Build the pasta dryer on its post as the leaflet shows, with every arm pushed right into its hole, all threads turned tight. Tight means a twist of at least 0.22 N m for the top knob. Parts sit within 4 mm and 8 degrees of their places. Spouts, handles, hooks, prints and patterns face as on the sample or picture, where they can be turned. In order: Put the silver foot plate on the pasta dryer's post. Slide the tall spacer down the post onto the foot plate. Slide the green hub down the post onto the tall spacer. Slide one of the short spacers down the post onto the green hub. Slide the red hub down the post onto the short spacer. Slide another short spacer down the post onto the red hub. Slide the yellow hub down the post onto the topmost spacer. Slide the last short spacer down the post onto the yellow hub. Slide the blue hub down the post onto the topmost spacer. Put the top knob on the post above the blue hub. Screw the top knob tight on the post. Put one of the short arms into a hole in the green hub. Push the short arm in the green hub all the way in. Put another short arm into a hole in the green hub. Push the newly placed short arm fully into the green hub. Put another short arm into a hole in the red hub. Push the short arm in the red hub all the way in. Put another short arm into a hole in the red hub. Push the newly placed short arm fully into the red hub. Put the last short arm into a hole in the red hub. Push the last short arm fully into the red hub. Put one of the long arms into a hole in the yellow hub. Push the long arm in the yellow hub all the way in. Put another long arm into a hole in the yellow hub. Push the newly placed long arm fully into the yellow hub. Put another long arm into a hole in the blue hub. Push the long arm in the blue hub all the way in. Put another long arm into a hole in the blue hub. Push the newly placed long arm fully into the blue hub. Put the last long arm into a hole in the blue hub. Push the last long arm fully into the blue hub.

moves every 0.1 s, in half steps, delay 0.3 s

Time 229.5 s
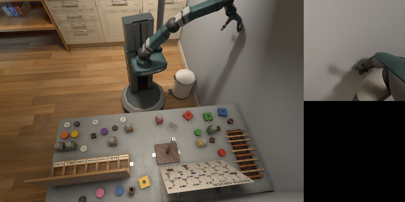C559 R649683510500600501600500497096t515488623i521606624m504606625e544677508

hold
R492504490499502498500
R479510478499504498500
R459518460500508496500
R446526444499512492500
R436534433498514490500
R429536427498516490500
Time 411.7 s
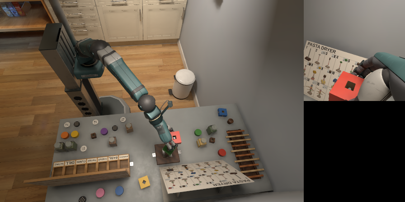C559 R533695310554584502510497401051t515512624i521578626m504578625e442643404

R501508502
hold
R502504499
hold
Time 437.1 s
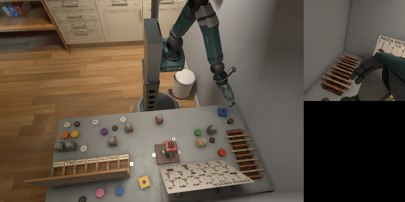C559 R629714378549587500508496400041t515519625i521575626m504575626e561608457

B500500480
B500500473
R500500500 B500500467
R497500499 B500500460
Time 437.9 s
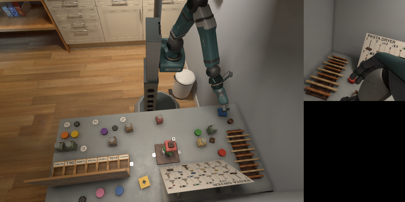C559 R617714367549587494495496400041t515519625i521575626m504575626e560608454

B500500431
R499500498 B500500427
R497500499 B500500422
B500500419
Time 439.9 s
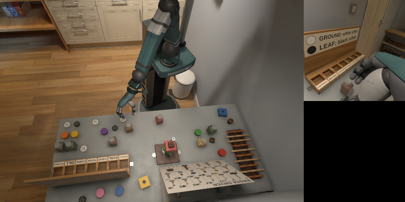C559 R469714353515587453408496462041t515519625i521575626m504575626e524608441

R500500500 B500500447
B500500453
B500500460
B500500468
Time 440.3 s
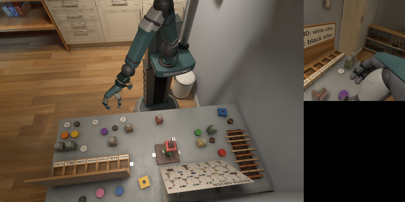C559 R448714366507587451402496479041t515519625i521575626m504575626e517608443

R502500499 B500500474
B500500481
B500500488
hold
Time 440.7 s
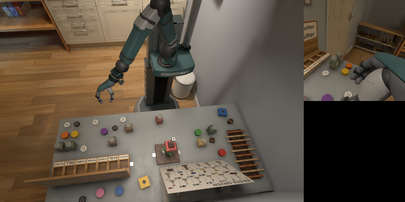C559 R438714374502587451401496489041t515519625i521575626m504575626e514608445

hold
hold
R508504488503494501500t500494500i500506500m500506500 B500500500
R518508474505486502500t500484500i500517500m500516500
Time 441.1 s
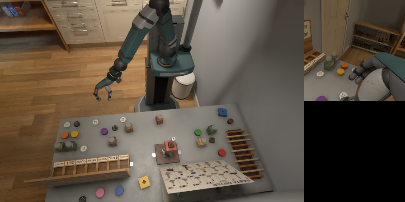C559 R434714378500587451400496493041t515519625i521575626m504575626e512608446

R531512458510478505500
R539514446513472506500m500510499
R547516437516468507500
R549518432514466508500
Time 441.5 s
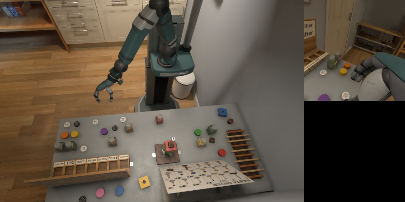C559 R436715375502588453401495486061t515510625i521585626m504585626e512608445

R551520431514466508500
R551518431514466508500
R553520430514466509500
R550520429512464510500
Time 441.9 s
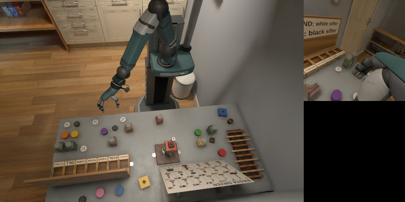C559 R446719363506593464407492464074t515503625i521591626m504591625e511610440

R550524429511466511500
R548526430511466513500
R545526429509466513500
R545528429509466513500
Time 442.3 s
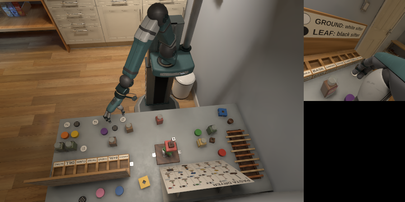C559 R455723350507597475420491441074t515503625i521591626m504591625e511612432

R543530428508466514500
R543532428508466516500
R540532427506466517500
R540534427506466517500
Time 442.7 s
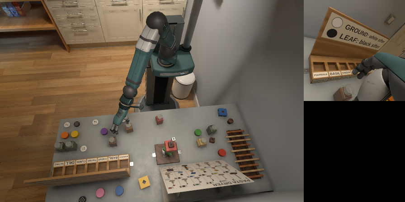C559 R464729336503599484437490423074t515503625i521591626m504591625e510617423

R540536427505466518500
R540536427505468518500
R540536427503468520500
R542536426503468520500
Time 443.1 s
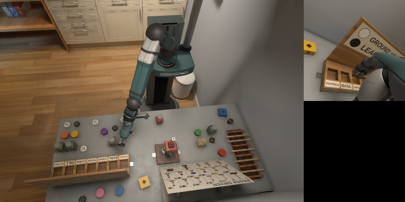C559 R471736321494599490459488410074t515503625i521592626m504591625e510624412

R542538426503468520500
R541538424503468520500
R541538424503468520500
R543538423503468520500
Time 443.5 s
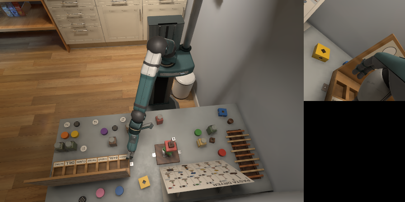C559 R479743306483598490483487402074t515503625i521592626m504591625e511633401

R543540423502468523500
R544540425502468521500
R540538431502472521500
R536532437501474519500
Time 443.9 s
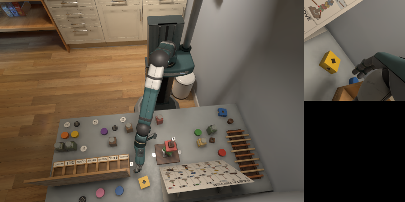C559 R487751290471595488507490401074t515503625i521592626m504591625e514645391

R530526450499480515500
R520518462500486511500
R512510480
hold
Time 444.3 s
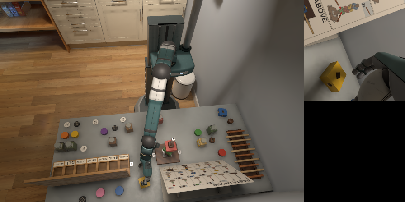C559 R494758276461590483528494404074t515503625i521592626m504591625e517658383

R502500499498500501500
hold
R500500500500500500500
hold
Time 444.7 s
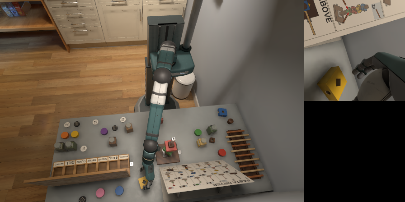C559 R496760273458589481533495406074t515503625i521592626m504591625e518664381

hold
R505510490
R507524478
R508534476
R505534481500500500500
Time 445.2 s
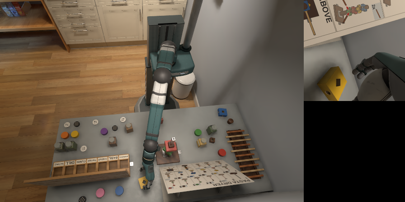C559 R496760273458589481533495406074t515503625i521592626m504591625e518664381

R505532490
R502532495
R501532497
R502528499
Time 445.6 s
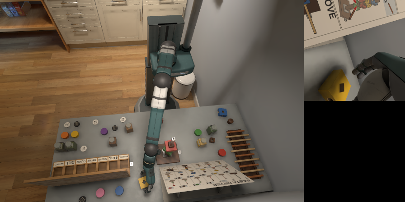C559 R497765269459589481533495406074t515503625i521592626m504591625e519673379

R501516502
R500506500
R500500500500500500500
hold
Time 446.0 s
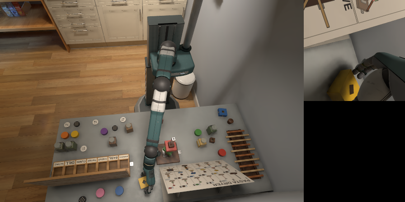C559 R497772268459589481533495406074t515503625i521592626m504591625e519678378

Rt500503500i500496500m500495500
hold
Rt500503500i500496500m500495500
Rt500503500i500496500m500495500
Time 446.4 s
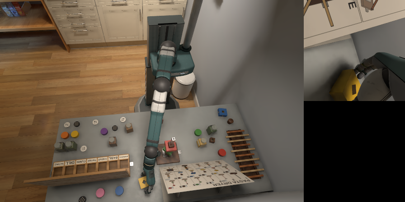C559 R497773268459589481533495406074t515503625i521591626m504591625e519679378

Rt500503500i500496500m500495500
Rt500503500i500496500m500495500
Rt500503500i500496500m500495500
Rt500503500i500496500m500495500
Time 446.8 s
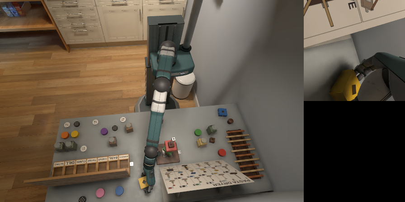C559 R497773268459589481533495406065t515506625i521587626m504586625e519679378

Rt500503500i500495500m500495500
Rt500499500i500495500m501500500
Ri500495500m500501500
Ri500498500
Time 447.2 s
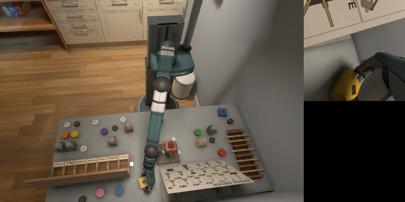C559 R497773268459589481533495406057t515509625i521582626m504580625e519679378

Rt500505500m500498500
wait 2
R499500498500504496500i500497500m500498500
R497498499503510490500
R497498499504516483500
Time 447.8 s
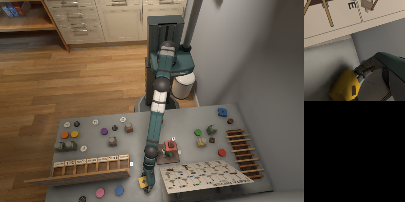C559 R497773268459589481533495406054t515509625i521578626m504579625e519679378

R497498497505520479500
R497498497506524476500
R495498498505526474500
R495498498503528475500
